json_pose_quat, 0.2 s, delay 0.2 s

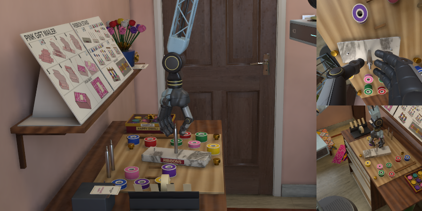R 672 19 141, 0 0 -100, 84 -54 1, 27, tips 0 -26 176, 30 23 178, 0 24 178, -30 24 178. Camera 800 1702 680, -3 -97 -25, -100 5 -4
{"arm": {"position": [0.672, 0.019, 0.141], "rotation": [0.002, 0.876, 0.482, 0.001], "gripper": 0.027, "thumb": [0.000, -0.026, 0.176], "index": [0.030, 0.023, 0.178], "middle": [0.000, 0.024, 0.178], "ring": [-0.030, 0.024, 0.178]}}

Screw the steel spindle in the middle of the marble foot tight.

{"arm": {"position": [0.677, 0.014, 0.141], "rotation": [-0.001, 0.581, 0.814, 0.001], "thumb": [0.000, -0.027, 0.176], "ring": [-0.030, 0.024, 0.179]}}
